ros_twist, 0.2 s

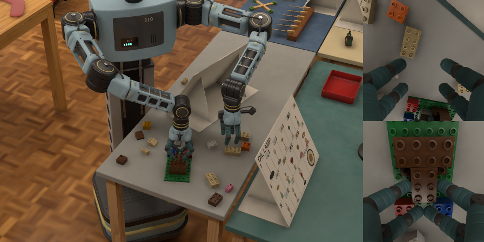R 438 61 48, 0 -3 -100, -39 -92 2, 30, tips 19 -22 130, 19 24 131, -19 7 126, -19 -7 126. L 472 250 112, 0 0 -100, 99 -17 0, 42, tips 19 29 131, 19 -29 131, -19 -29 131, -19 29 131. Base. Camera 1936 -447 1429, -75 26 -61, 32 95 1

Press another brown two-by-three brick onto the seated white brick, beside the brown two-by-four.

right_twist: {linear: {x: -0.025, y: -0.008, z: 0.072}, angular: {x: 0.01, y: 0.02, z: 0.00}}
right_gripper: {position: 0.038}
right_thumb: {thumb_x: 0.000, thumb_y: -0.035, thumb_z: 0.001}
right_index: {index_x: 0.000, index_y: 0.035, index_z: 0.001}
right_middle: {middle_x: 0.000, middle_y: 0.050, middle_z: 0.009}
right_ring: {ring_x: 0.000, ring_y: -0.052, ring_z: 0.009}
left_twist: {linear: {x: 0.000, y: 0.000, z: 0.000}, angular: {x: 0.00, y: 0.00, z: 0.00}}
left_gripper: {position: 0.043}
left_thumb: {thumb_x: 0.000, thumb_y: 0.000, thumb_z: 0.000}
left_index: {index_x: 0.000, index_y: 0.000, index_z: 0.000}
left_middle: {middle_x: 0.000, middle_y: 0.000, middle_z: 0.000}
left_ring: {ring_x: 0.000, ring_y: 0.000, ring_z: 0.000}
cmd_vel: {linear: {x: 0.000, y: 0.000}, angular: {z: 0.00}}
